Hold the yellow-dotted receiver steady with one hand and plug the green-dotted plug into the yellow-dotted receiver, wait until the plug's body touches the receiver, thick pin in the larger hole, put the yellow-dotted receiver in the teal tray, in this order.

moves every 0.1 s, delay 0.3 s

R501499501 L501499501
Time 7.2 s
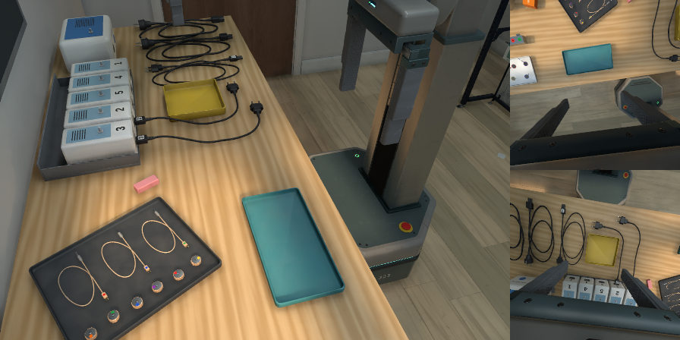C544 R456596483501600500526500404128e466563560 L544590375500600500474500597128e629528364

hold
L500500499
L499501495500499502500
L498502489501498503500
R501499502 L496504484501497504500e501521494
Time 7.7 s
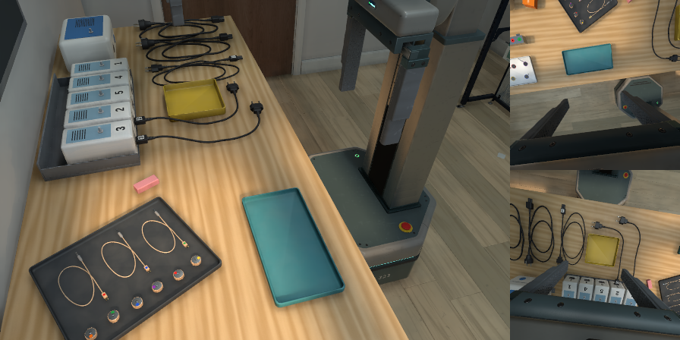C544 R456596483501600500526500403128e466563560 L544590374500600500474500597128e629528364

L494506479501497504500e499526492
L492509476502497504500e498531491
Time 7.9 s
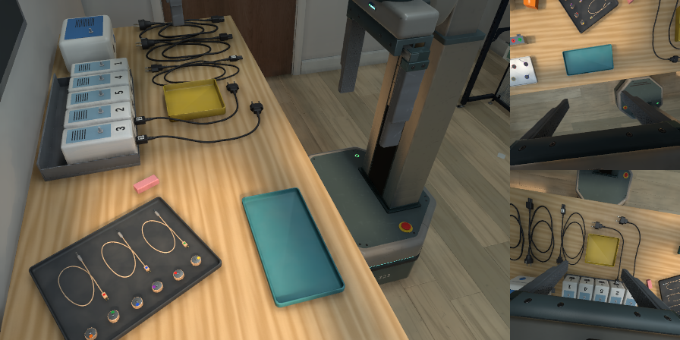C544 R456596483501600500526500404128e466563560 L544591373498600501473499596128e629530363

L491512473502496504500e497535491
L489516471502496505500e494539491
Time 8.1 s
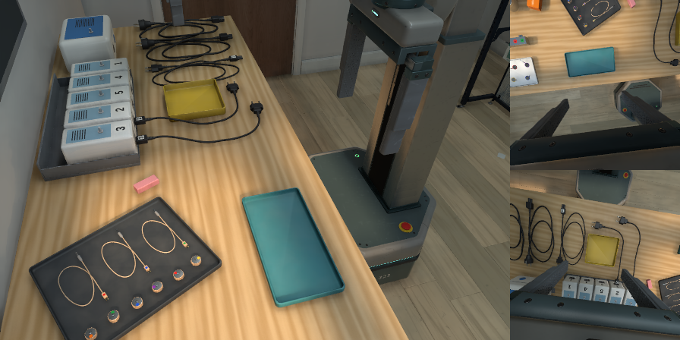C544 R456596483501600500526500404128e466563560 L542592369496600502471497596128e630535362

L486520469502496505500e491543491
L483523469502496504500e485549490
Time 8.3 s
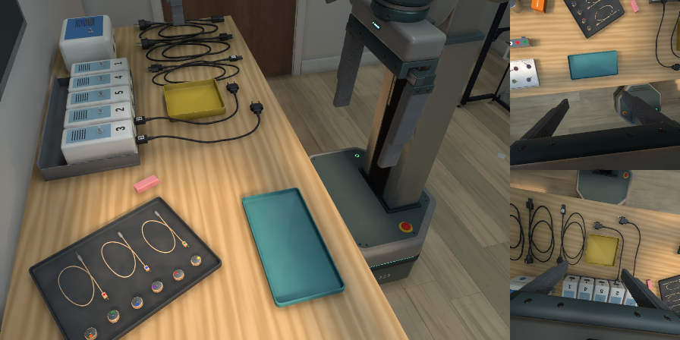C544 R456596483501600500526500404128e466563560 L541594364493600503469495595128e629540360

L480527471503497503500
Re499500498 L476530474503498503500e471552492
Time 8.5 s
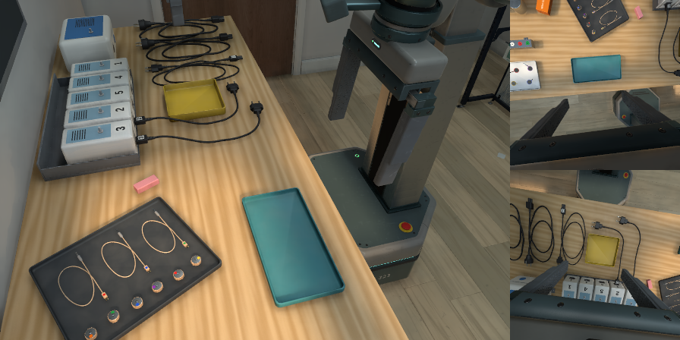C544 R456596483501600500526500404128e466563560 L538597358490599505467492594128e628547359

L471532478502499502500e466550494
L467532482501500501500e459545496
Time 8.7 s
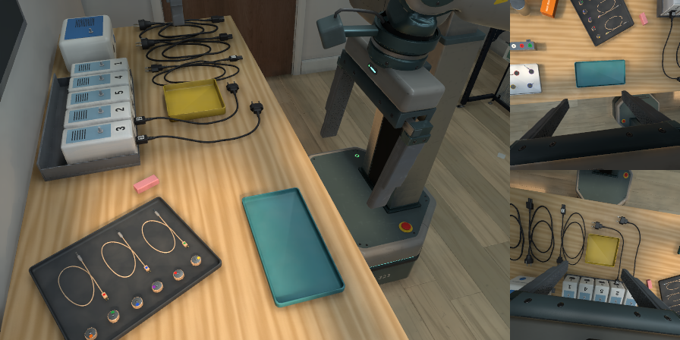C544 R456596483500600500526500404128e466563561 L534602353487599507465489593128e625556357

L462530488501501500500e451543498
L457528492501502499500e446539501
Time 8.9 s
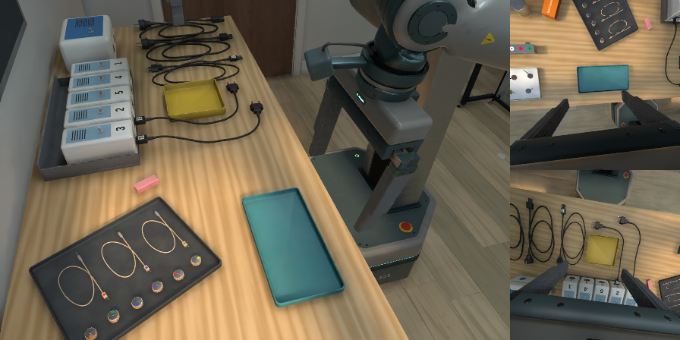C544 R456596483501600500526500403128e466563561 L531606349486599509465487593128e622561356

L454525497500503498500e442531503
L453522501499504498500e440527506
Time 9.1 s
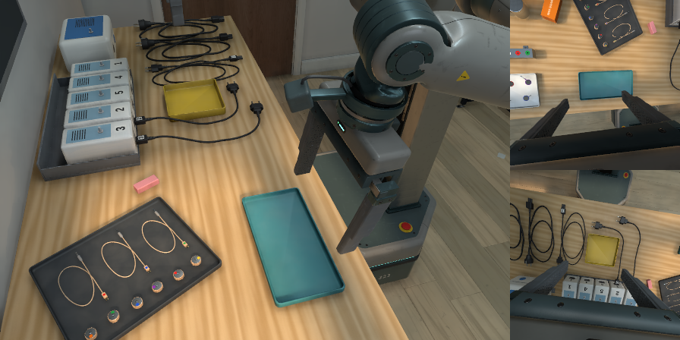C544 R456596483501600500526500404128e466564560 L523614345486598511465485593128e612572355

L452516505497505497500e441518508
L452510507496505497500e440512510
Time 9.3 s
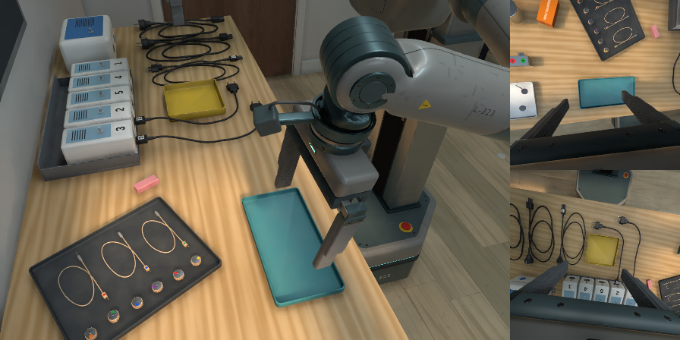C544 R456596483500600500526500403128e466563560 L515619344487598512467484593128e602578356

R501499501 L453505509496505497500e441507512
L456500511495506497500e443502513
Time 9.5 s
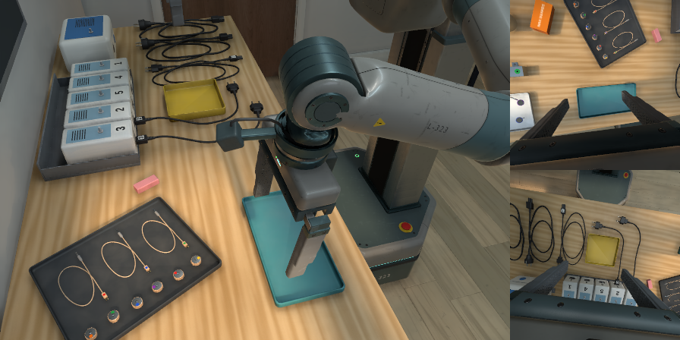C544 R456596483501600500526500403128e466564560 L509622344489599512468485594128e597580356

L460497511495506496500e448499515
L464493511494505497500e453495514
